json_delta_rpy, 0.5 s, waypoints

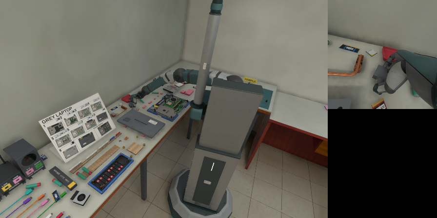R 231 745 810, -27 23 -94, 65 76 0, 20, tips 16 22 106, 17 71 108, 6 43 67. Base. Camera -966 135 1737, 79 21 -58, 29 -96 5

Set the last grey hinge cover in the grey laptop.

{"arm": {"position": {"x": 0.3, "y": -0.2, "z": 37.7}, "grip": 0.06, "thumb": {"thumb_x": 0.1, "thumb_y": 3.6, "thumb_z": -1.1}, "index": {"index_x": 0.7, "index_y": -4.9, "index_z": -1.5}, "middle": {"middle_x": 0.0, "middle_y": 1.0, "middle_z": -4.4}}, "base": {"forward": -0.1, "left": 0.0, "turn_left": 0.0}}
